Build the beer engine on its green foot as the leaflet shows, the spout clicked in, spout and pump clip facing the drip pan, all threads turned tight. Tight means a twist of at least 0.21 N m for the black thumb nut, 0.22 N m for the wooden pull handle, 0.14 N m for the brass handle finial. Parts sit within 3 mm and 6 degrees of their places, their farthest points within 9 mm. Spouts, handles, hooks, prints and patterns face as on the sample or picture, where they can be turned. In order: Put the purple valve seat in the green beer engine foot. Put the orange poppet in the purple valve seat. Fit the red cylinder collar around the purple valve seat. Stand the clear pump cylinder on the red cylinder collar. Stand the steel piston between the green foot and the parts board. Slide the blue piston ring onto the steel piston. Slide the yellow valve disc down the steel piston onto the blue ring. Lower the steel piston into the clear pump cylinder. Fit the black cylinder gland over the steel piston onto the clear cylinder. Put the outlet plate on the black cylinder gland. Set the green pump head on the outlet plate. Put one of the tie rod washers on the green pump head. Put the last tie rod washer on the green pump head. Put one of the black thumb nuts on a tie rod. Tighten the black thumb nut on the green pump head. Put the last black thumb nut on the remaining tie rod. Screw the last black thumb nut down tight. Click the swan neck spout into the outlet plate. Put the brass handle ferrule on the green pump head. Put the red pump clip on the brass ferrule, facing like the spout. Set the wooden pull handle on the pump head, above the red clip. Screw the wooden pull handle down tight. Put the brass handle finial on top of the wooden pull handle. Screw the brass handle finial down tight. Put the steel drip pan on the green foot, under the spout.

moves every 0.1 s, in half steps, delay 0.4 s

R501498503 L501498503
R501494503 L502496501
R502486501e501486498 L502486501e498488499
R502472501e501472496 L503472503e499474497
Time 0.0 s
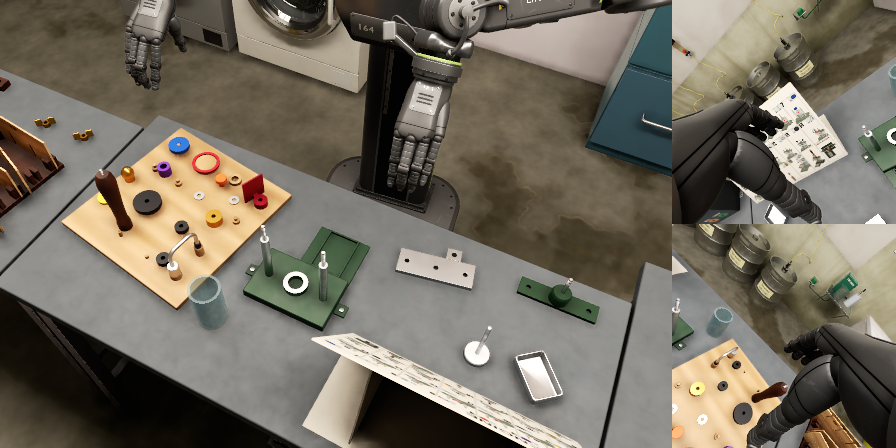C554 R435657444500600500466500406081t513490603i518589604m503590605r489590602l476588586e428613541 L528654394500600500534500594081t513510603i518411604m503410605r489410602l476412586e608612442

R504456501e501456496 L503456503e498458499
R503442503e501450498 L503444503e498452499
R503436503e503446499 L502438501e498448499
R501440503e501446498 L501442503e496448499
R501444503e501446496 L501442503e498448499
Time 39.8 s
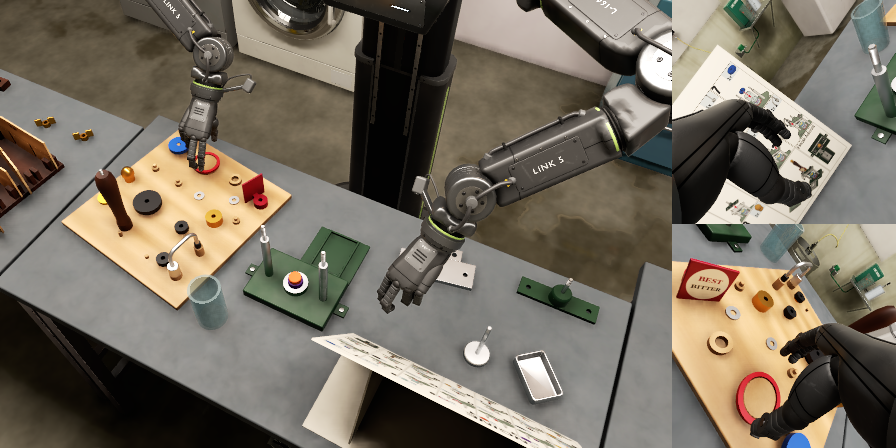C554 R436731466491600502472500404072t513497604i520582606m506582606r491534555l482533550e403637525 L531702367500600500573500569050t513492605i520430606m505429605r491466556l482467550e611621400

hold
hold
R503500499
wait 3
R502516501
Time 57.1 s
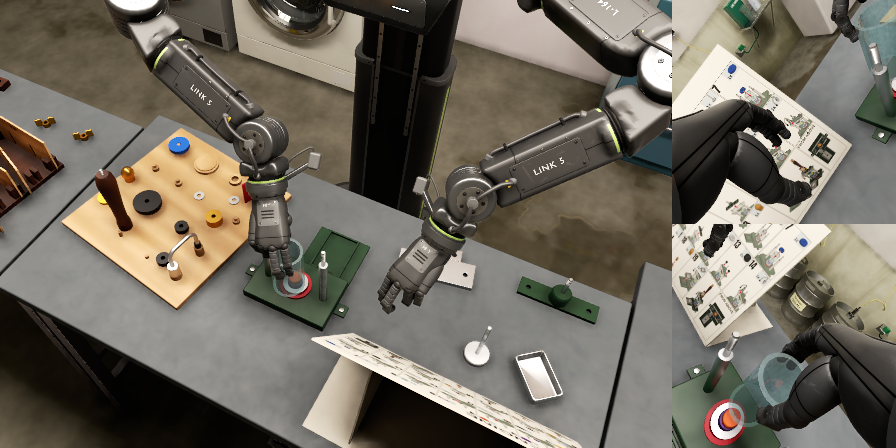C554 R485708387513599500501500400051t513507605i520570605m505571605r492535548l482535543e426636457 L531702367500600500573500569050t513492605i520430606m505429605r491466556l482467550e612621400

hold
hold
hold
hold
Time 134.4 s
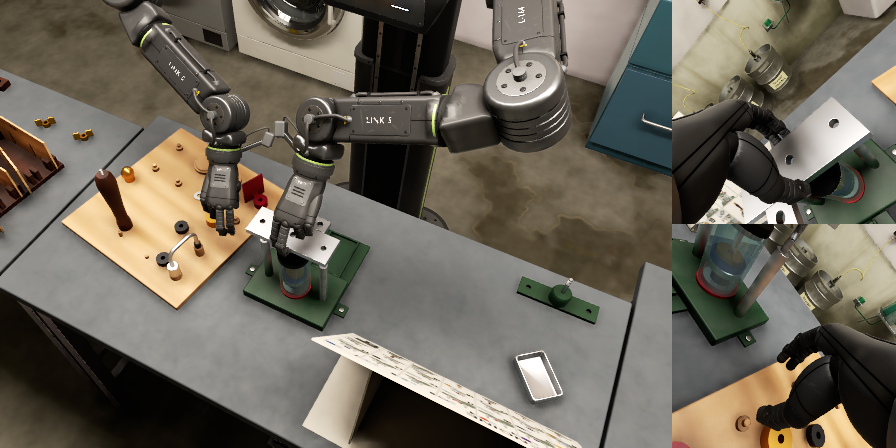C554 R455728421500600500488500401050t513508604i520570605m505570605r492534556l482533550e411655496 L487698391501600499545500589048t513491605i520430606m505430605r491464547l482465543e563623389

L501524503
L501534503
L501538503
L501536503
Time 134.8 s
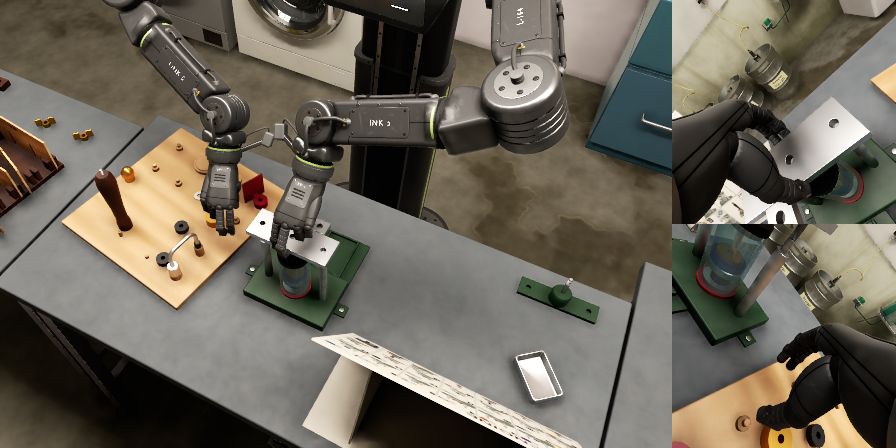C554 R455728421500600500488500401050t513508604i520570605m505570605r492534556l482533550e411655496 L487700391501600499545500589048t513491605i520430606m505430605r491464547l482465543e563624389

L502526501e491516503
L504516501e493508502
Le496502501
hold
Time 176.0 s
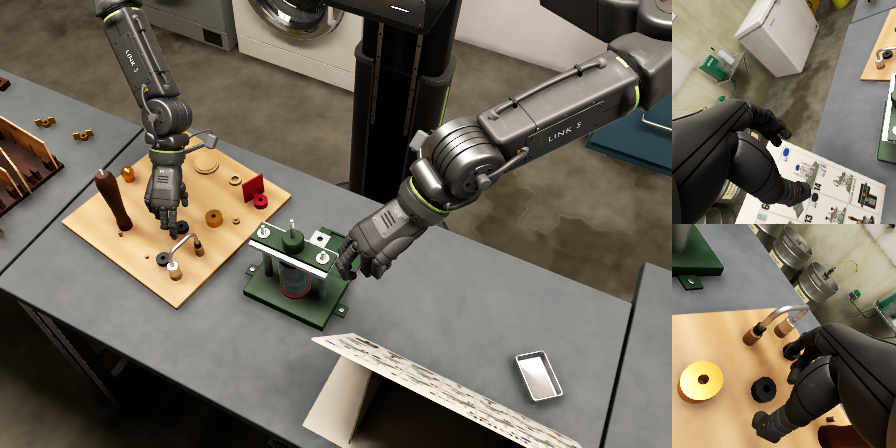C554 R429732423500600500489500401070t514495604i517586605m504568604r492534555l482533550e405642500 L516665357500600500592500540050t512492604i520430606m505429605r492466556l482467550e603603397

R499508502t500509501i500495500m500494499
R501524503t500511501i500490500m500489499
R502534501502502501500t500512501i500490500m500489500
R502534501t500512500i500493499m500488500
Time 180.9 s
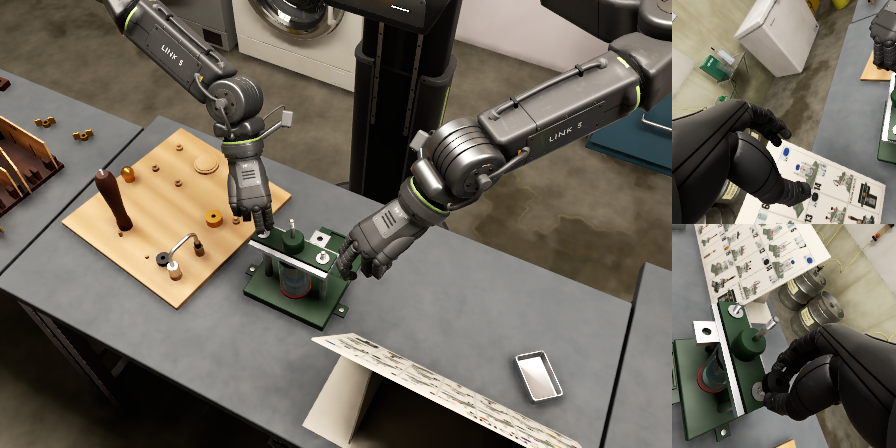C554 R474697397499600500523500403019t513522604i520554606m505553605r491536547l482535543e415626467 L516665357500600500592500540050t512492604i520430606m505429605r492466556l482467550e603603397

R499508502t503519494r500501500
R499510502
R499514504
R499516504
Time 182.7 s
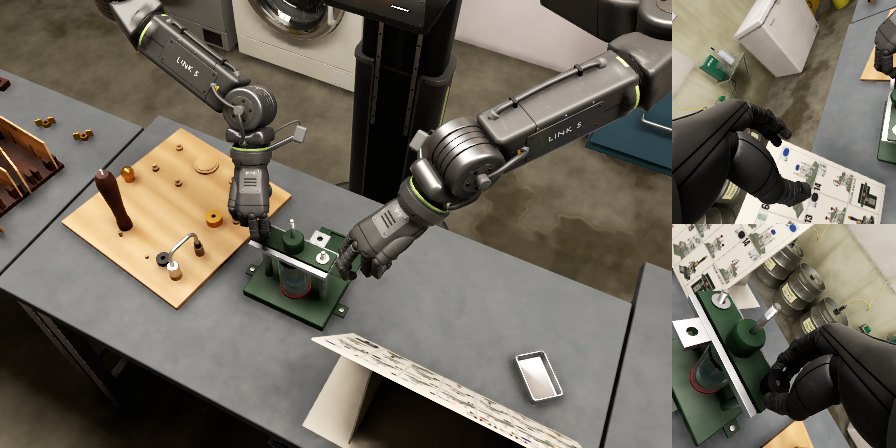C554 R474702397500600500492500400019t513522604i520554606m505553605r491536547l482535543e418634465 L516665357500600500592500540050t512492604i520430606m505429605r492466556l482467550e603603397

R499500504t502499500m500501500
Rt502498500i500502500m500501500
Rt502498500i500503500m500502500
Rt501495500i499507500m500507500r500499501l500500501
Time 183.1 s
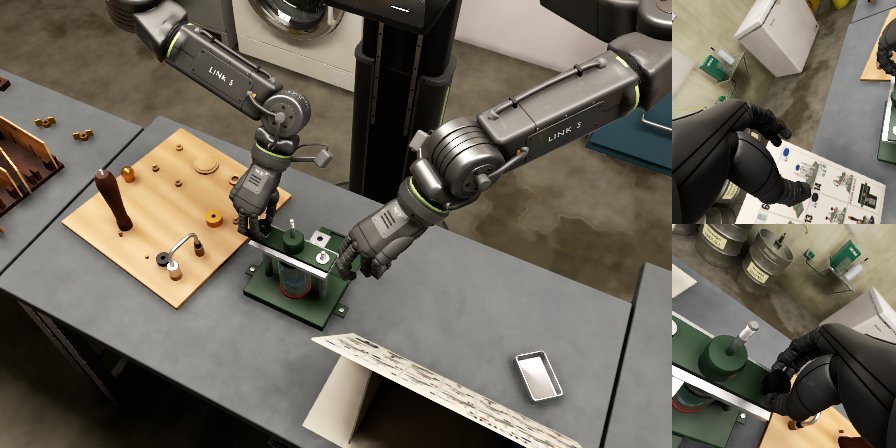C554 R474702397500600500439500421020t511522604i520554605m505554605r491536547l482535543e428629453 L516665357500600500592500540050t512492604i520430606m505429605r492466556l482467550e603603397

Rt500491500i499511500m500512500r500500503l500499503
Rt500486500i500514500m500515500r500498505
Rt500487500i500513500m500514500r500499503l500499504
Rt500492500r500498503
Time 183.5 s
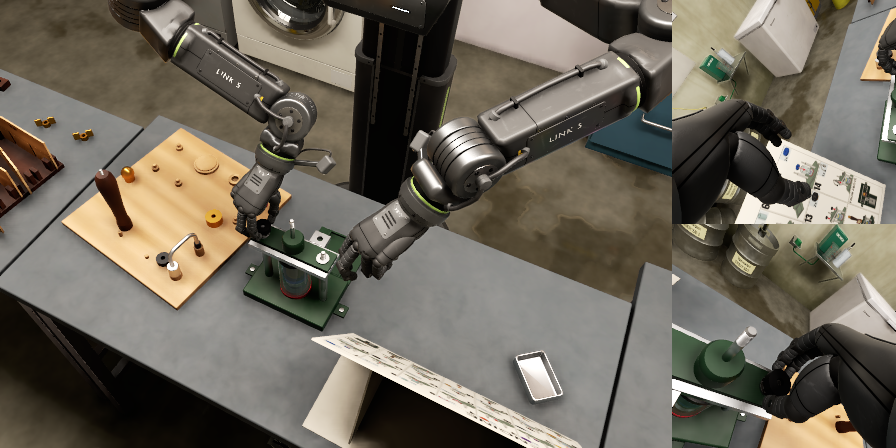C554 R474702397500600500434500425026t513518604i520557606m505556605r491536547l482535543e430627452 L516665357500600500592500540050t512492604i520430606m505429605r492466556l482467550e603603397

Rt500497500r500499503l500500502
hold
Rr500500502l500500501
R497498501
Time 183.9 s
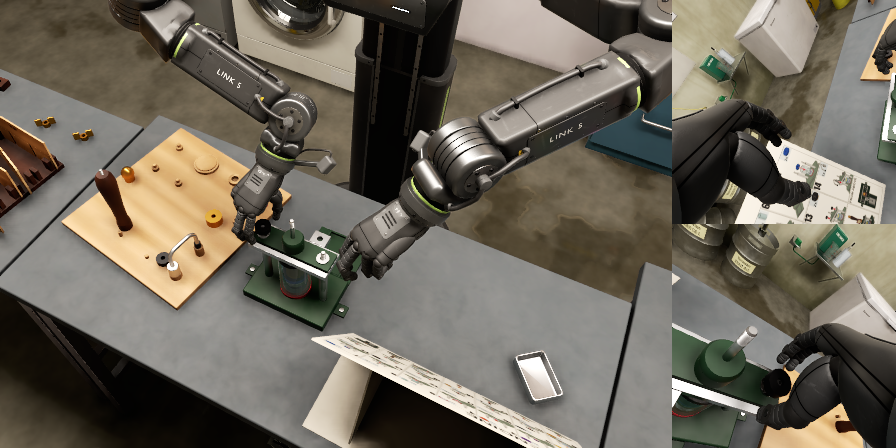C554 R474702397500600500434500425053t513506605i520572606m505572605r491534551l482534546e430627452 L516665357500600500592500540050t512492604i520430606m505429605r492466556l482467550e603603397

R481498500e495486503
R470496495l501500501e493466502
R479496479e512460487
R500496462e534468473
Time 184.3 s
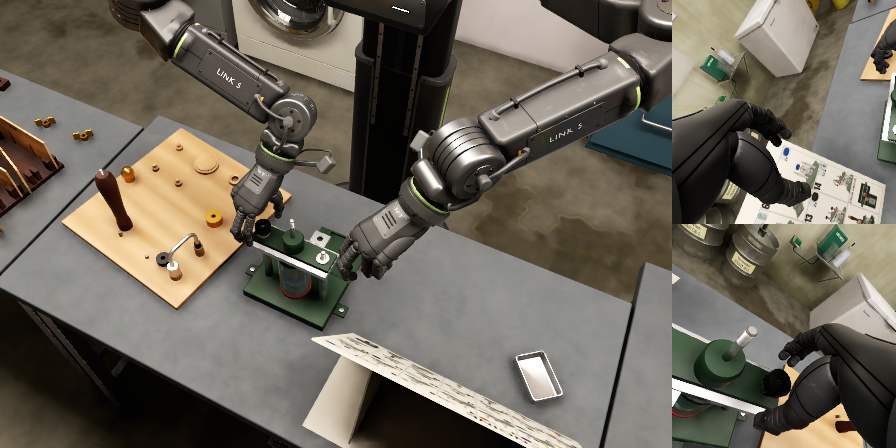C554 R474702397500600500434500425060t513503604i520575606m506576605r492533555l481534549e430627452 L516665357500600500592500540050t512492604i520430606m505429605r492466556l482467550e603603397

R508496454l500499501e536482474
R500498454e527494481
R482498463t502504501
R466498476t502507501
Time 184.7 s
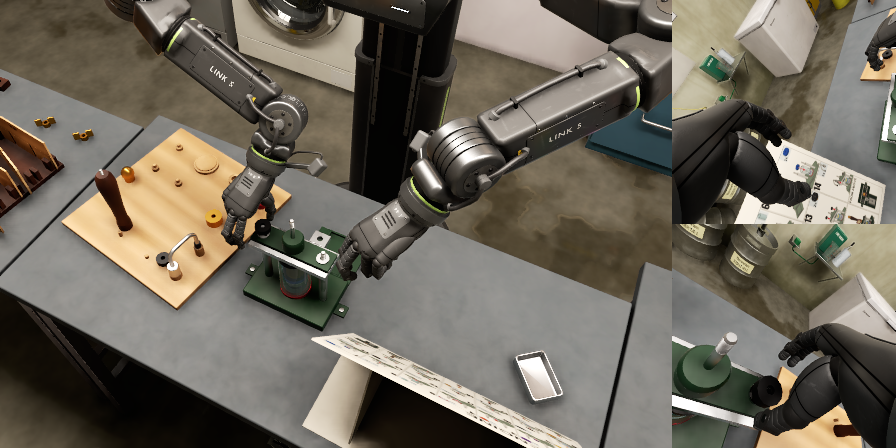C554 R471702394500600500434500425061t512502604i520575606m506576605r492534555l482534550e432622450 L516665357500600500592500540050t512492604i520430606m505429605r492466556l482467550e603603397

R456500499t500508501
R458500520t497508500
R473500538t493506500
R491500548t491502500
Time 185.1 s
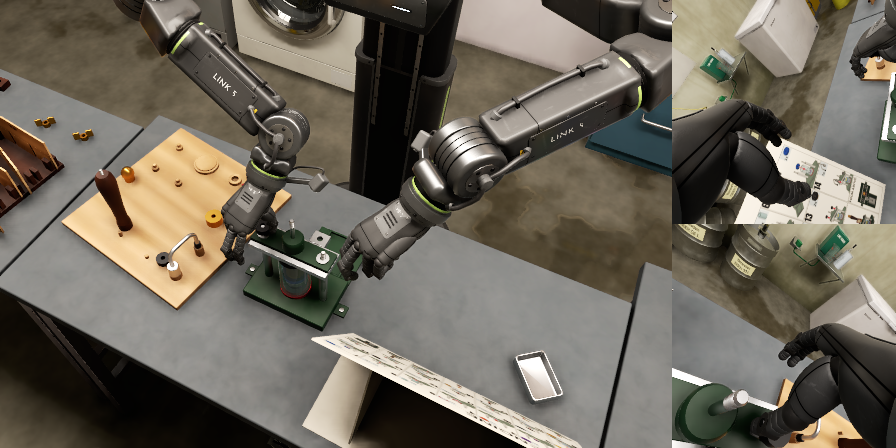C554 R471702387500600501434500425065t514498604i520575606m506576605r492533555l482533550e435621448 L517665357500600500592500540050t512492604i520430606m505429605r492466556l482467550e603603397

R515500545t491497500
R534500532t494492499
R543500510t498489499e525502481
R542500488t502488500
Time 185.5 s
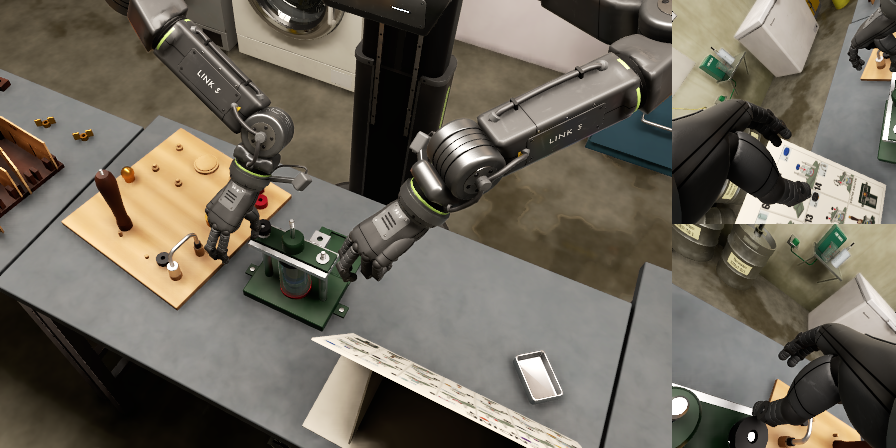C554 R464702389500600500433500426052t517511605i520575606m506576605r492533555l482533550e431620451 L516666357500600500592500540050t512492604i520430606m505429605r492466556l482467550e603603397

R526500471t506490500
R508500461t509495501
R484500464t511501501
R466500475t508505501
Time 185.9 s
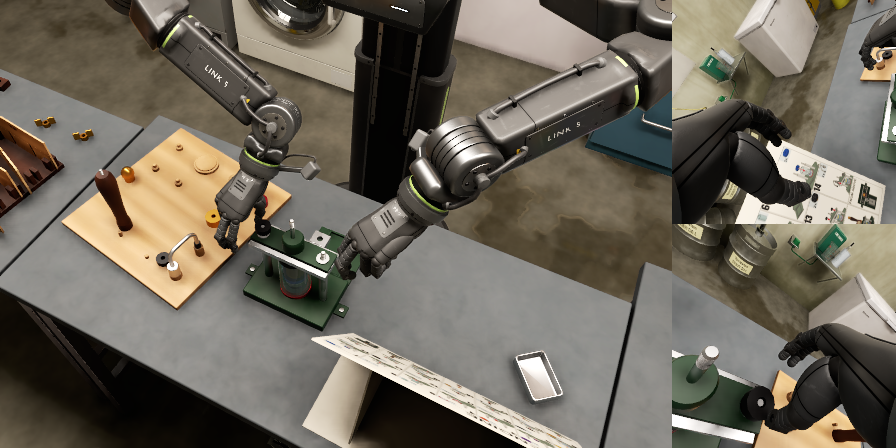C554 R470702393500600500434500425060t503503603i520575606m506576605r492533555l482533550e432620450 L516665357500600500592500540050t512492604i520430606m505429605r492466556l482467550e603603397

R457500497t504508501
R458498520t500508500
R473498538t495508500
R491500548t493505500e481490513
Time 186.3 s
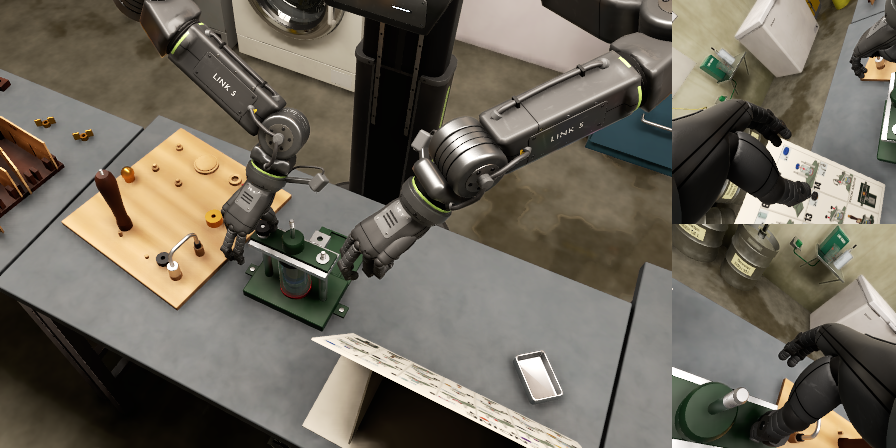C554 R470702387500600501434500425068t514495604i520575606m506576605r492533555l482533550e435621448 L517665357500600500592500540050t512492604i520430606m505429605r492466556l482467550e603603397

R513500544t491498501e494492504
R533502536t489491501
R544502514t486484501
R546504494t489476500
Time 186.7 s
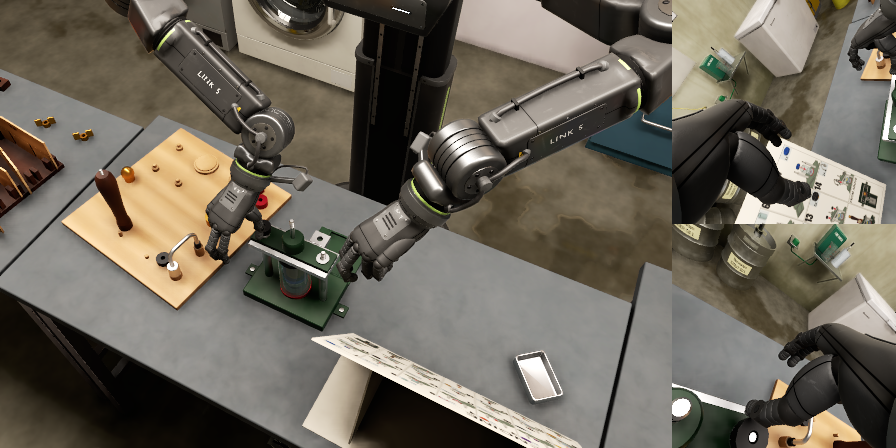C554 R465702390500600500433500426050t523513604i520575606m506576605r492533555l482533550e430620451 L516666357500600500592500540050t512492604i520430606m505429605r492466556l482467550e603603397

R534504477t497470500
R517504468t504468499
R497502470t511469499
R483500480t518472499
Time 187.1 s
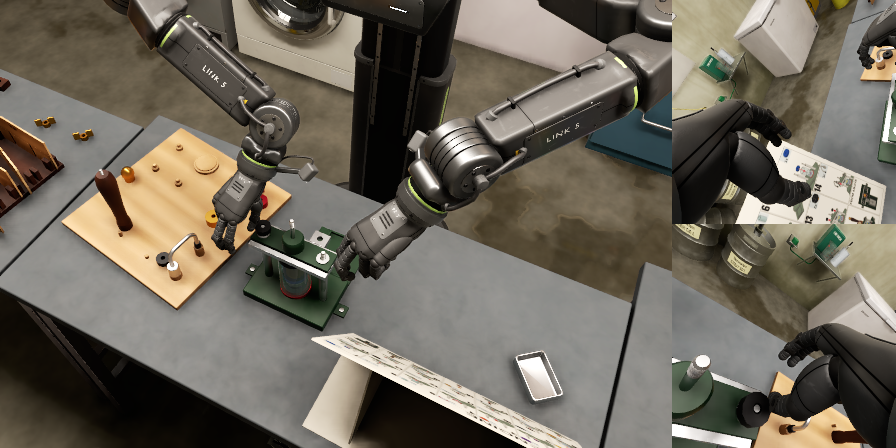C554 R468702392500600500433500426041t502522603i520575606m506576605r492533555l482533550e432620450 L515665357500600500592500540050t512492604i520430606m505429605r492466556l482467550e603603397

R475500498t524477500
R476498517t528483500e481492513
R487498534t529488499
R503500543t528492498
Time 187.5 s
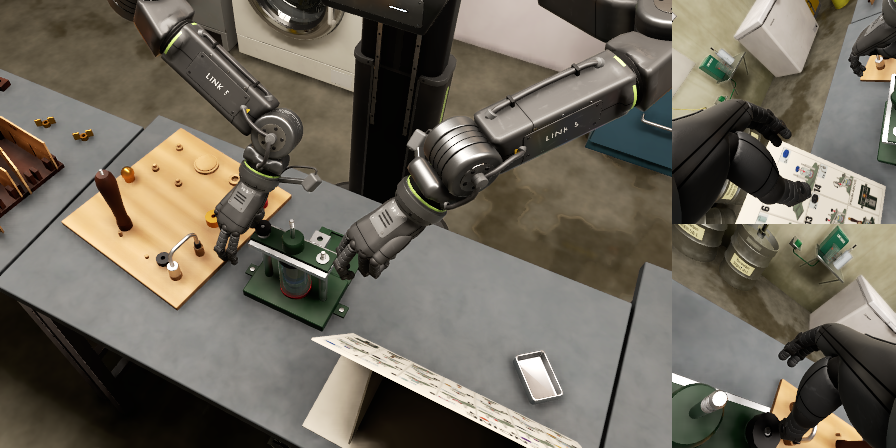C554 R468702388500600501434500425059t491504601i520575606m506576605r492533555l482533550e434621449 L515665357500600500592500540050t512492604i520430606m505429605r492466556l482467550e603603397

R524500537t523495497
R538500527t519498497
R531498514t511502499
R518500508t498506502
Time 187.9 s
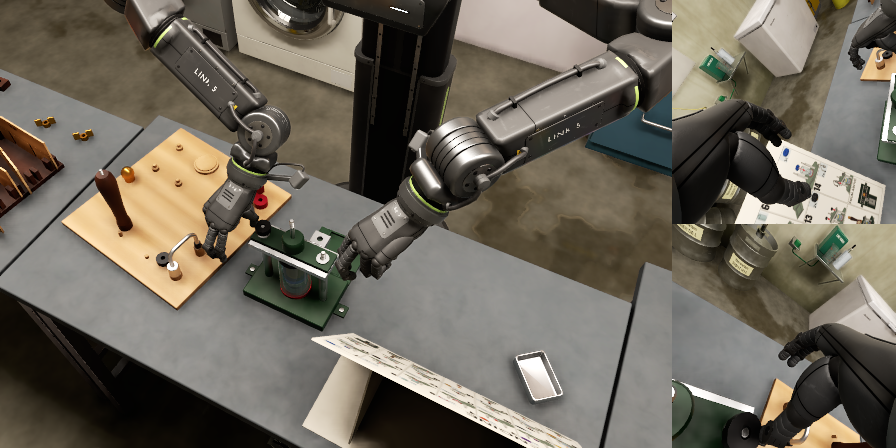C554 R463702390500600500434500425069t509494603i520575606m506576605r492533555l482533550e430620451 L516665357500600500592500540050t512492604i520430606m505429605r492466556l482467550e603603397

Rt488510504
Rt487510503
Rt491508502
Rt495505501
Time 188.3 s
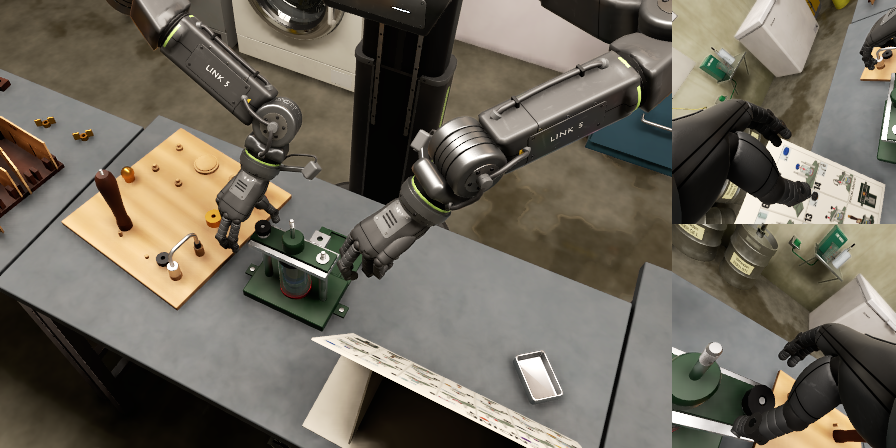C554 R469702394500600500434500425071t527492601i520575606m506576605r492533555l482533550e431621451 L517665357500600500592500540050t512492604i520430606m505429605r492466556l482467550e603603397

R506498496
R515498486t497505500
R519498474
R510498463t500506500
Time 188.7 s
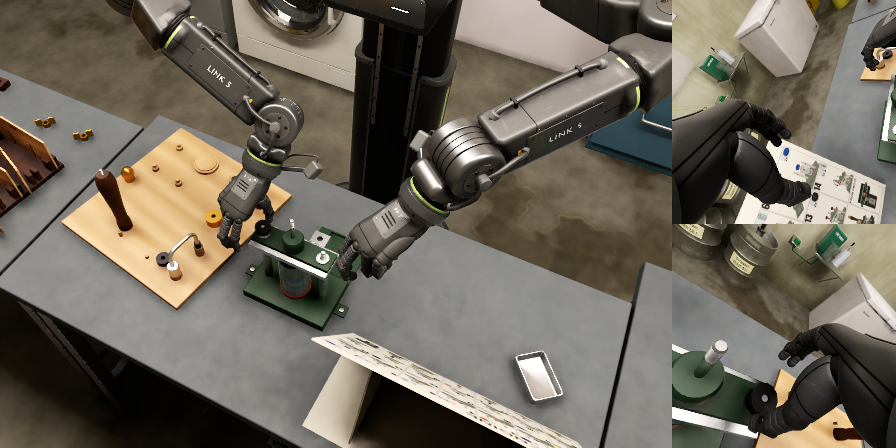C554 R469702395500600500434500425063t515500604i520575606m506576605r492533555l482533550e431621451 L516665357500600500592500540050t512492604i520430606m505429605r492466556l482467550e603603397

R493498462t502507501
R472498468t502509501
R458500487t500510501e489494507
R453500508t498510500
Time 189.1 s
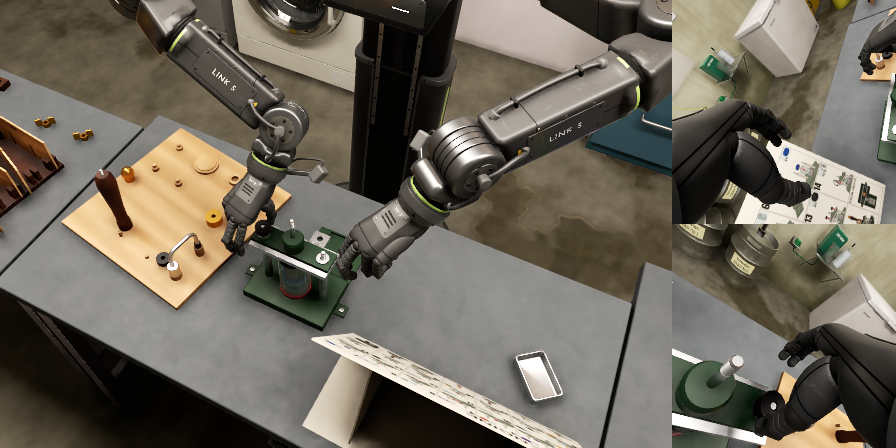C554 R471702392500600501434500425064t510499604i520575606m506576605r492533555l482533550e433621449 L516665357500600500592500540050t512492604i520430606m505429605r492466556l482467550e603603397

R464498528t495507500
R482498545t493503500
R507498544t497498500
R527500534t499495500
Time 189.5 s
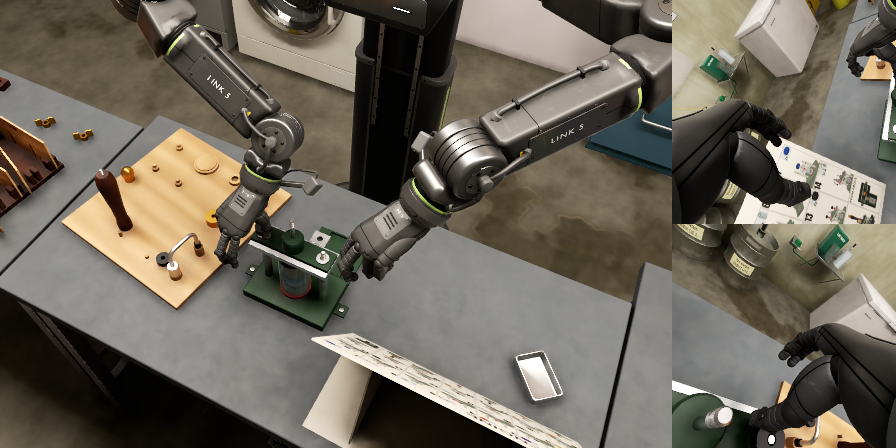C554 R468702387500600501433500425058t518505605i520575606m506576605r492533555l482533550e434622449 L517665356500600500592500540050t512492604i520430606m505429605r492466556l482467550e603603397

R539500515t501492500
R544500495t503490500
R534500477t506490500
R518498462t510494500e527504481
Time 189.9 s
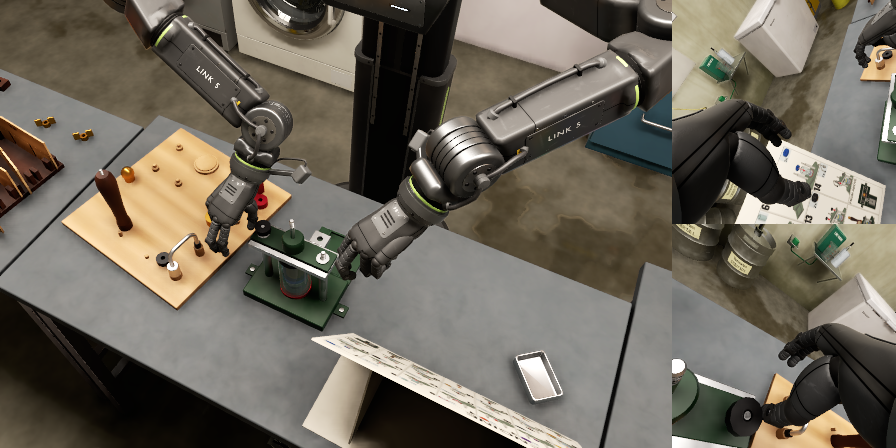C554 R465702393500600500433500425051t509512605i520575606m506576605r492533555l482533550e429620452 L516665357500600500592500540050t512492604i520430606m505429605r492466556l482467550e603603397

R496498459t510500500e519500487
R475498467t508503501
R460500487t504505500
R457498509t501505500
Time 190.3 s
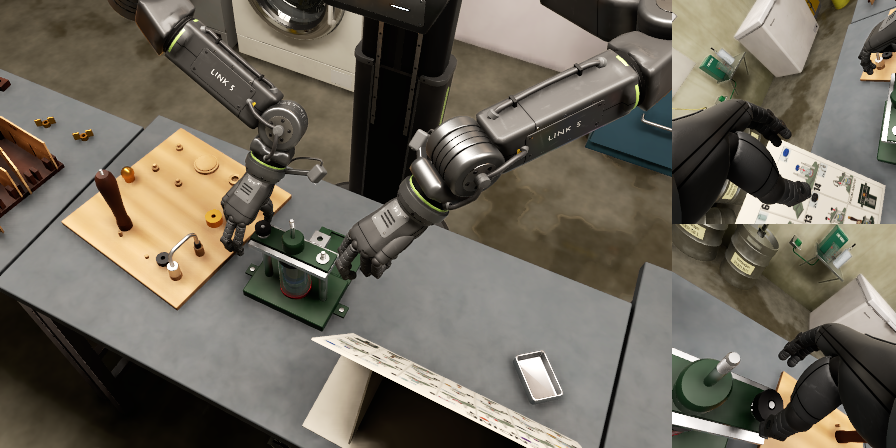C554 R471702392500600500434500425065t507498604i520575606m506576605r492533555l482533550e432622450 L516665357500600500592500540050t512492604i520430606m505429605r492466556l482467550e603603397

R467498530t497505500
R484498543t494504501
R504500545t492499501
R525500540t490493501e503496497
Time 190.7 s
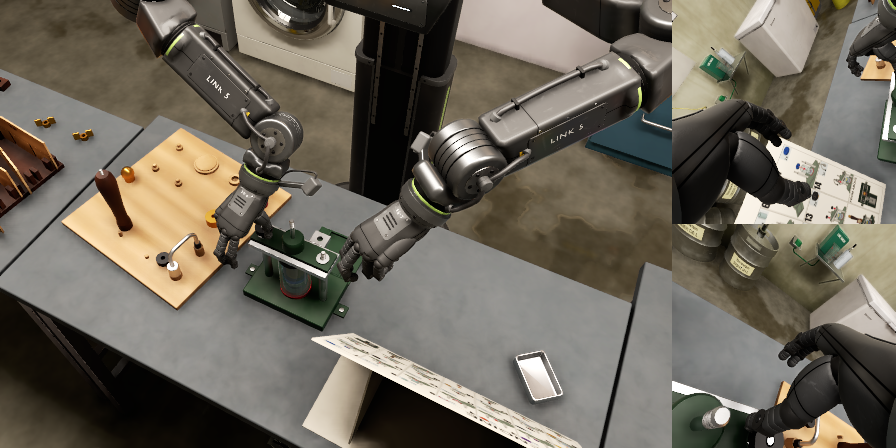C554 R467702387500600500433500425062t523501604i520575606m506576605r492533555l482533550e433621450 L516666357500600500592500540050t512492604i520430606m505429605r492466556l482467550e603602397

R533502529t487485500
Rt486477500
Rt488469499
R513502511t496467498
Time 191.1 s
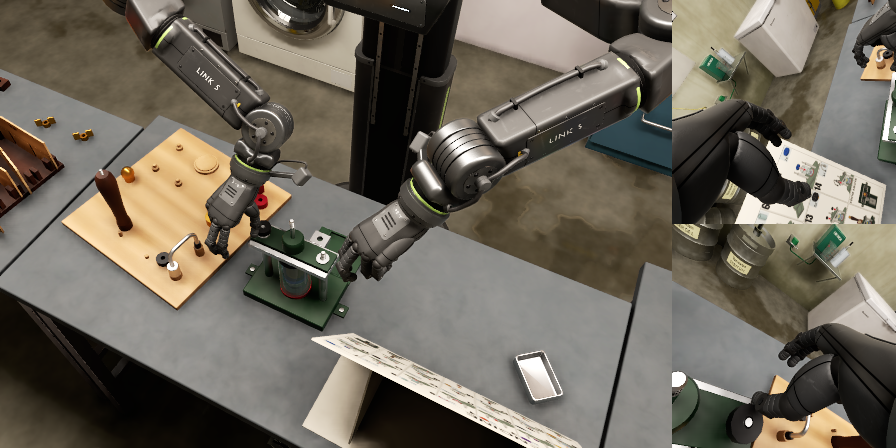C554 R465702392500600500433500426045t522518604i520575606m506576605r492533555l482533550e429621452 L516666357500600500592500540050t512492604i520430606m505429605r492466556l482467550e603602397

Rt502479496
Rt506500501
Rt507510502
hold
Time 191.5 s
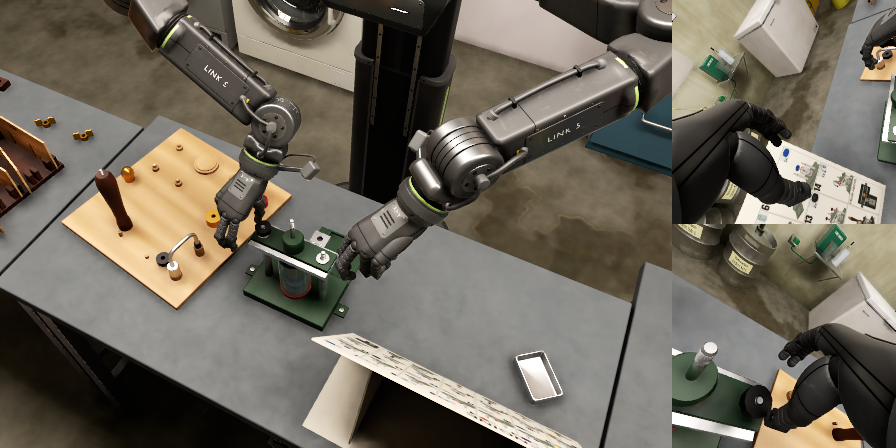C554 R468702395500600500433500425061t505502604i520575606m506576605r492533555l482533550e430620451 L516665357500600500592500540050t512492604i520430606m505429605r492466556l482467550e603603397

R497500503t503507501
R496498505
hold
Rt501503501
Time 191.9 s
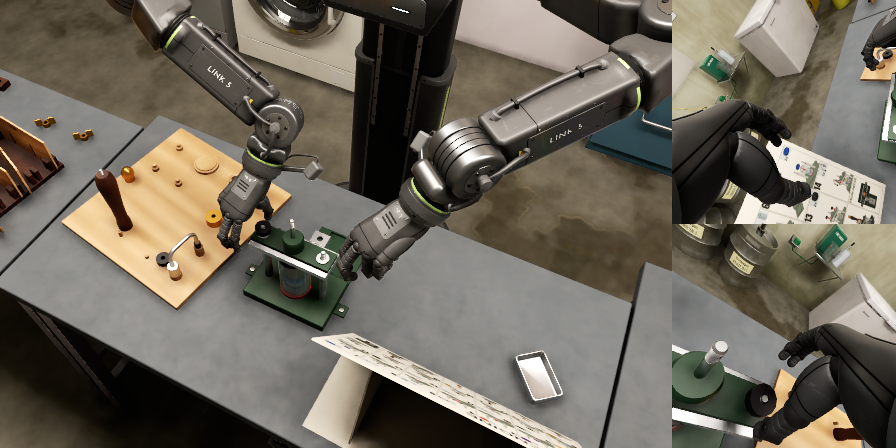C554 R469703394500600500434500425064t511499604i520575606m506576605r492533555l482533550e431621451 L516665357500600500592500540050t512492604i520430606m505429605r492466556l482467550e603603397

R497500501t500503500
Rt500504500
hold
R502500501
R511500491t501504500
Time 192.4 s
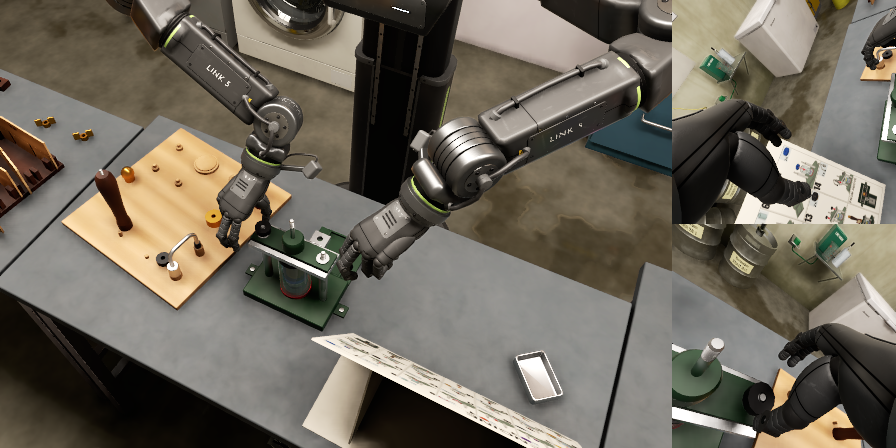C554 R468702395500600500434500425062t513501605i520575606m506576605r492533555l482533550e431620451 L516665357500600500592500540050t512492604i520430606m505429605r492466556l482467550e603603397

R521500479t501505500
R517500468
R505498459t505506501
R481498462t506508501
R462498473t503510501
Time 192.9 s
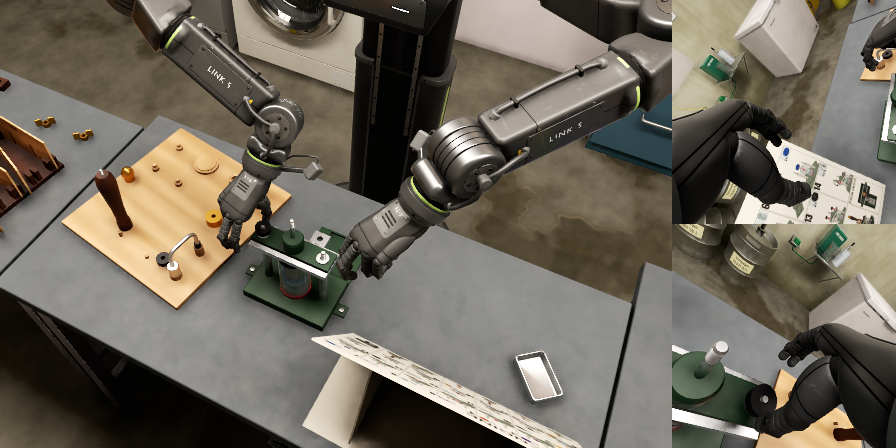C554 R469703394500600500434500425062t510501604i520575606m506576605r492533555l482533550e431621451 L516665357500600500592500540050t512492604i520430606m505429605r492466556l482467550e603603397

R455500496t500511501
R458498520t497508500e476490517
R475498538t495503500
R494496546t496496500
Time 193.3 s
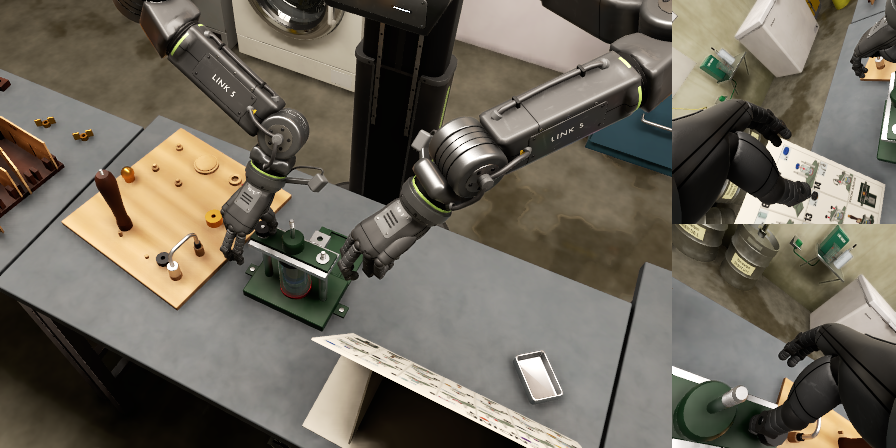C554 R470703388500600501434500425063t517500604i520575606m506576605r492533555l482533550e434622448 L517665357500600500592500540050t512492604i520430606m505429605r492466556l482467550e603603397

R504494545t498494500
R507488542t499493500
R511478531t500494500
R517472520500498500500t500498500e503470499
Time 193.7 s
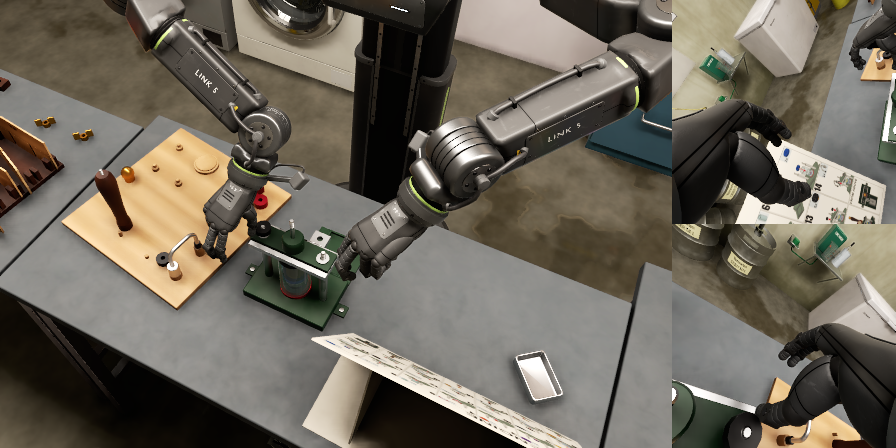C554 R464703390500600500433500425053t514510605i520575606m506576605r492533555l482533550e430621451 L516665357500600500592500540050t512492604i520430606m505429605r492466556l482467550e603603397

R517476512500494500500e508470494
R519486506500488500500
R524494503500478500500
R528500503500470500500
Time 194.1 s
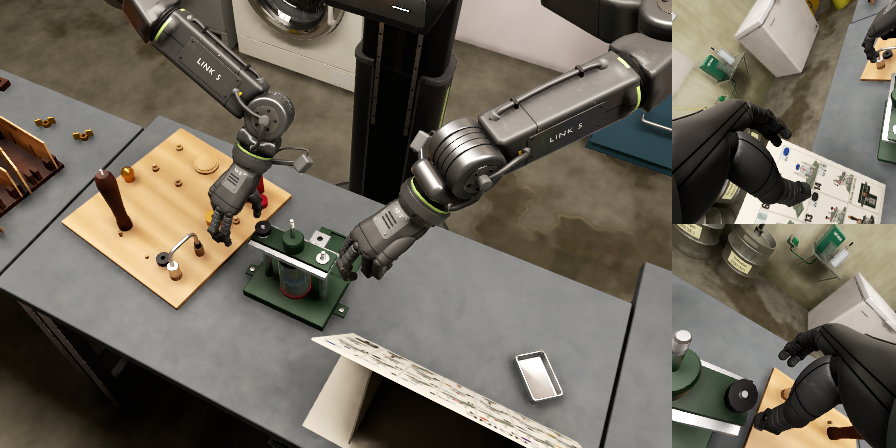C554 R466700397500600500434500425061t512502605i520575606m506576605r492533555l482533550e427618453 L516665357500600500592500540050t512492604i520430606m505429605r492466556l482467550e603603397

R528506505500464500500
R524510503500462500500i500499500m500497500
R518516504500462500500t500506500i500493500m500492500e494504504
R511522504500464500500t500510500i500489500m500488500e492504506
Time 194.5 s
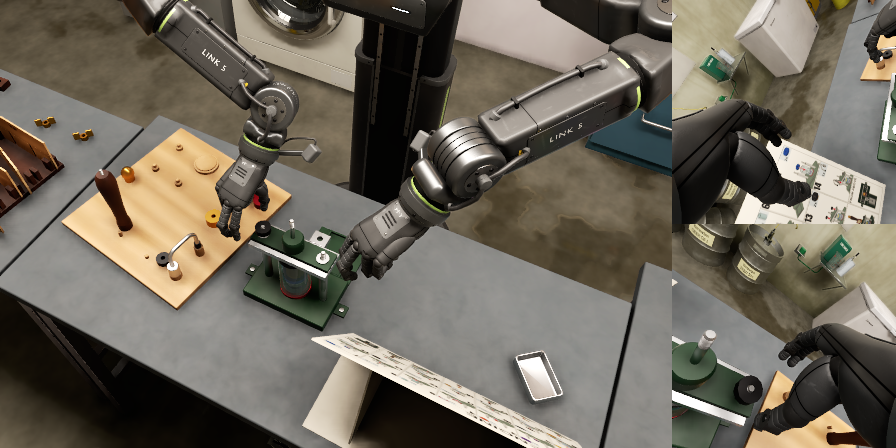C554 R470698397500600500443500418061t512502605i520575606m506576605r492533555l482533550e428616453 L516665357500600500592500540050t512492604i520430606m505429605r492466556l482467550e603603397

R505522504500470500500t500510500i500490500m500495500e492504506
R501518503501472498500t500508500i500496500m500495500e489504509
R499510502501444498500t500502500i500498500e471508526
R499504504501408498500t500498500m500499500e458504541
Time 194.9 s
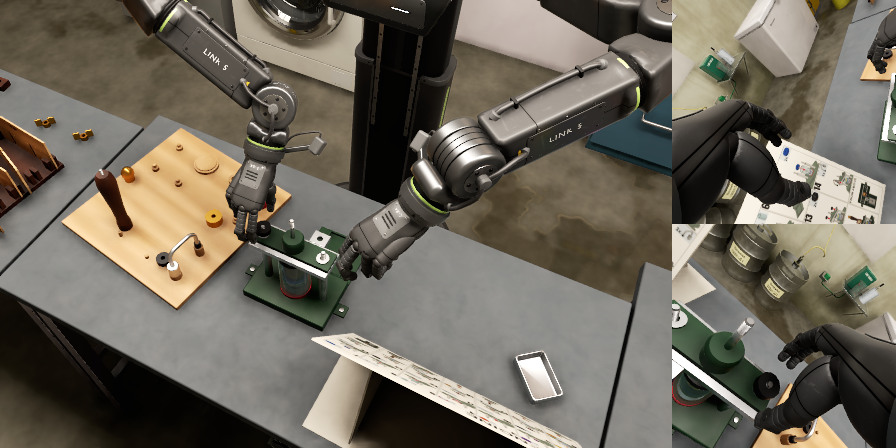C554 R473700397499600500460500408053t512505605i520571606m505570605r492533555l482533550e428616453 L516665357500600500592500540050t512492604i520430606m505429605r492466556l482467550e603603397

R498500506500380500500t501507499i500495499m500495499l500500499e457492543
R498500506498374499500t500502500i500499500m500499500e480472523
R497496501497400497500i500501500e501462503
R499494497497434497500m500502500l501500500
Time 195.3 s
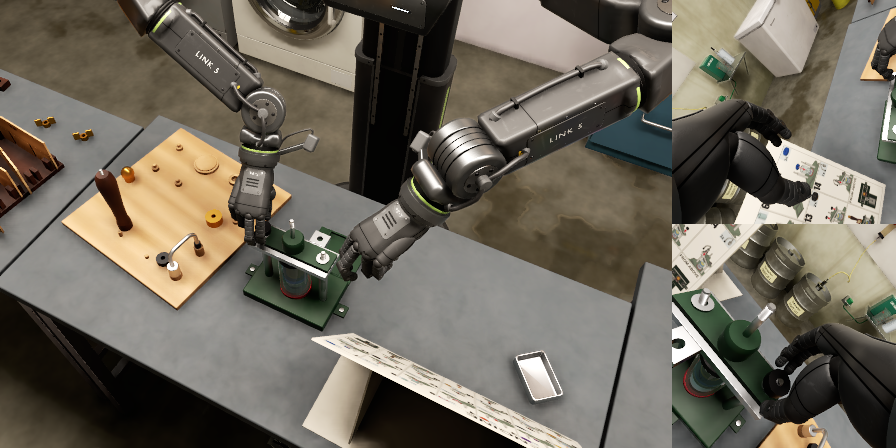C554 R474703397500600501485501401038t512514605i520564606m505564605r492533555l482533550e426617455 L516665357500600500592500540050t512492604i520430606m505429605r492466556l482467550e603603397

R501494498499460497500t500499500e531456476
R503498503501470498500
R509500499498474499500e533472475
R510500495496476501500e470558522
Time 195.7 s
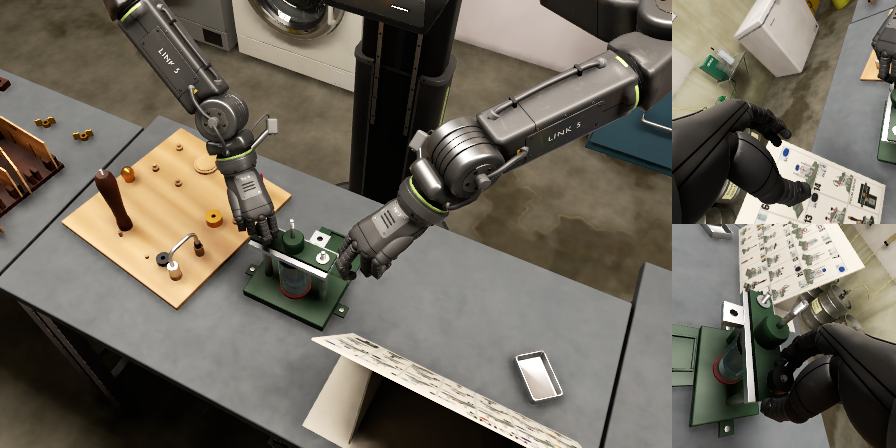C554 R474704398499600501549501413035t512516605i520563605m505563605r492533555l482533550e421614460 L516665357500600500592500540050t512492604i520430606m505429605r492466556l482467550e603603397

R497498501497474501500e431616558 Le497504497
R489498509502472501500e437614560
R488498511502470501500i501504500e466584540
R496498505500458500500e486572523
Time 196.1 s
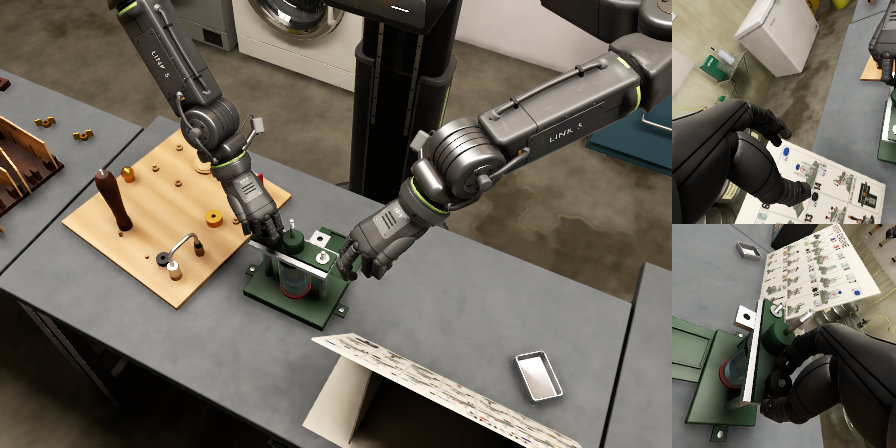C554 R475703397500600500565500424036t512515605i520563605m506563605r492533555l482533550e427606456 L516665357500600500592500540050t512492604i520430606m505429605r492466556l482467550e603603397

R501498503500428500500
R501500504500398500500
R501498504501376498500i500499500
R501498504499382496500e563536440
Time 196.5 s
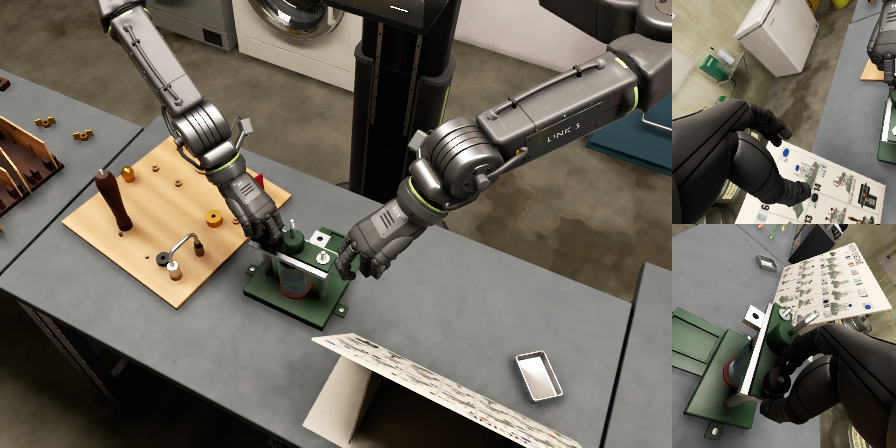C554 R473703397500600500576500435036t513515605i520564605m506563605r492533555l482533550e418622464 L516665357500600500592500540050t512492604i520430606m505429605r492466556l482467550e603603397

R503496503499418496500
hold
hold
Rt500505499i500497500m500497500
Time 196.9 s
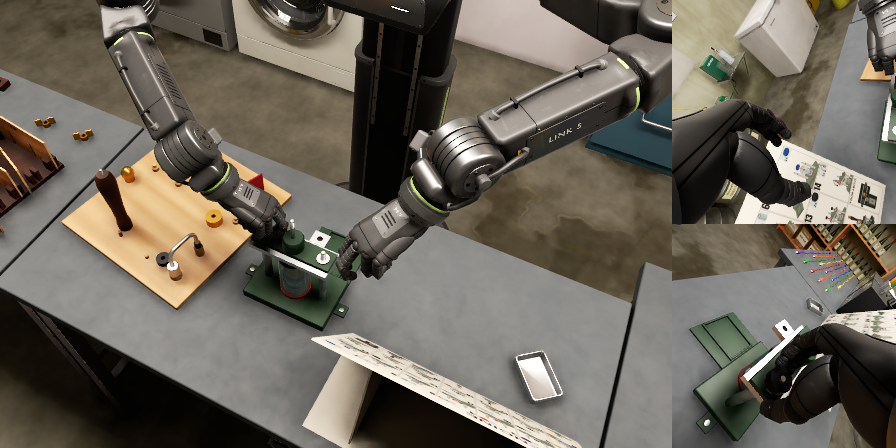C554 R473703398500600500600500497036t513515605i520563605m505563605r492533555l482533550e423636460 L516665357500600500592500540050t512492604i520430606m505429605r492466556l482467550e603603397

Rt500511499i500491500m500491500
R499500502t500503499i500497500m500498500
Rt501509498i500496499m500496499r500500499l500500499
Rt502518495i499493498m499492497r500500498l500500498
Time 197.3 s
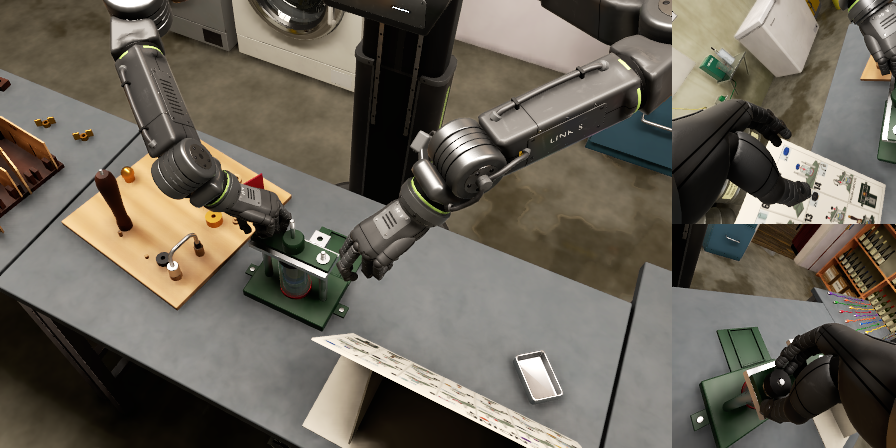C554 R474703398501600500599499515036t513515605i520563605m505563605r492533555l482533550e426636457 L516665357500600500592500540050t512492604i520430606m505429605r492466556l482467550e603603397

Rt502526491i499488496m499488495r500500497
R501498503500512500500t502522492i499490497m500490496l501500498
R501498503499554502500t502523491i499489497m500490496r500500498l501500498
R501500503499594502500m500489496r500500498e450474545
